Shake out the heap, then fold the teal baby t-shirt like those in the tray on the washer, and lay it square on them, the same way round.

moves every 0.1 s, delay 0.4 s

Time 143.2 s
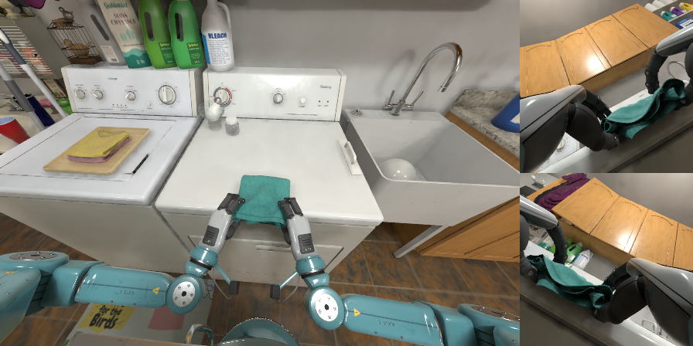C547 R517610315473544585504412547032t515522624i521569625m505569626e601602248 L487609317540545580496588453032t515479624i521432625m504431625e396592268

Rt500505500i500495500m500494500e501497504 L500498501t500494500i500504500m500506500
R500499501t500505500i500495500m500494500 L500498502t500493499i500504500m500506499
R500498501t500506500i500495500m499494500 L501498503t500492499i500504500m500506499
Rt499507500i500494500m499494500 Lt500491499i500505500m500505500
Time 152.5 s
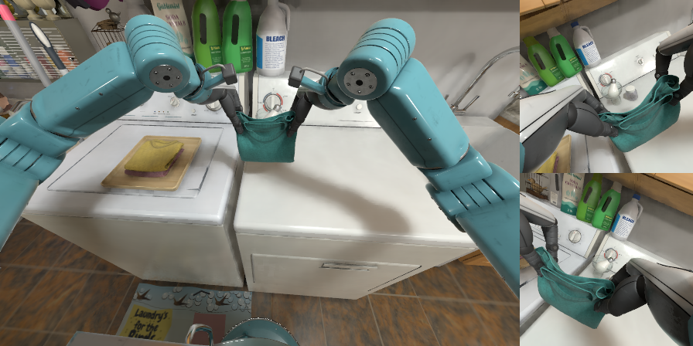C547 R520560345467594511508491599003t514530626i520548625m503549626e589560291 L489560348535594505492508401000t514466627i522450626m505451627e406546300

B512566499
B512563499
B511560499
B510557499
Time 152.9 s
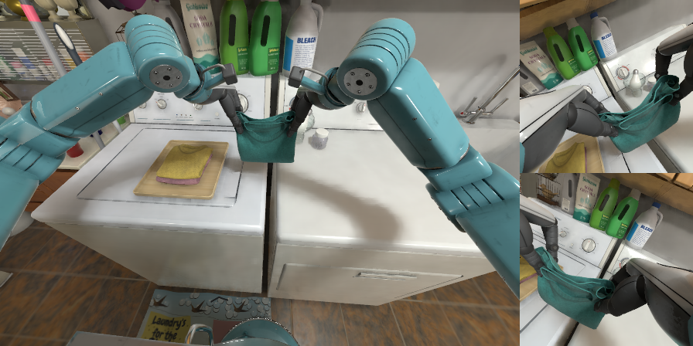C547 R520560345467594511508491599003t514530626i520548625m503549626e589560291 L489560348535594505492508401000t514466627i522450626m505451627e406546300

B509553499
B508548499
B508542500
B507537500
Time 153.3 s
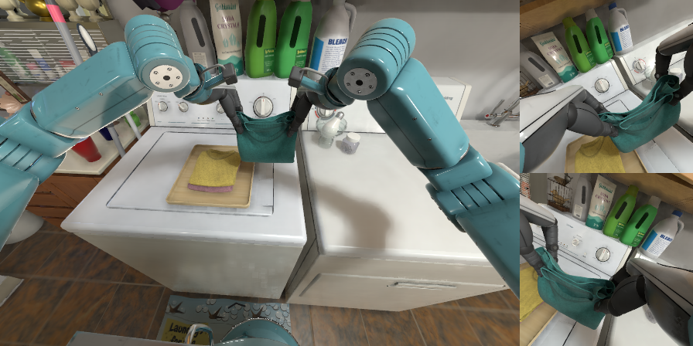C547 R520560345467594511508491599003t514530626i520548625m503549626e589560291 L489560348535594505492508401000t514466627i522450626m505451627e406546300

B506531499
B504525499
R501500499500500501500 B503519500
B502513500
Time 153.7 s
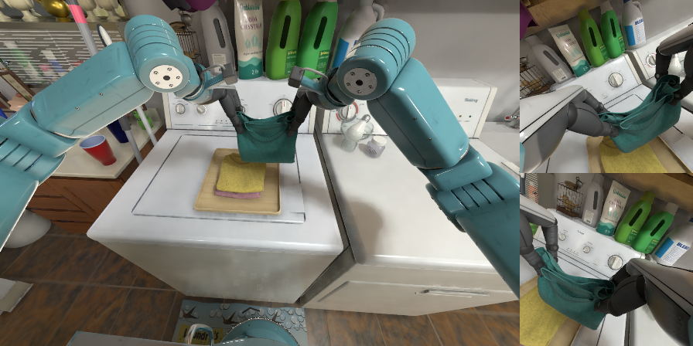C547 R520560345467594511508491599003t514530626i520548625m503549626e589560291 L489560348535594505492508401000t514466627i522450626m505451627e406546300

R501500500
hold
hold
hold
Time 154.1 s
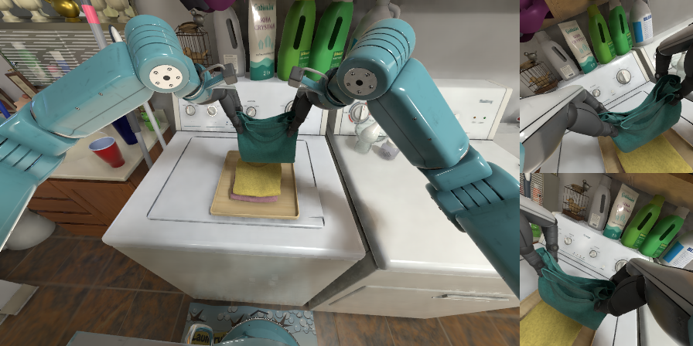C547 R520560345467594511508491599003t514530626i520548625m503549626e589561291 L489560348535594505492508401000t514466627i522450626m505451627e406546300

hold
hold
hold
hold
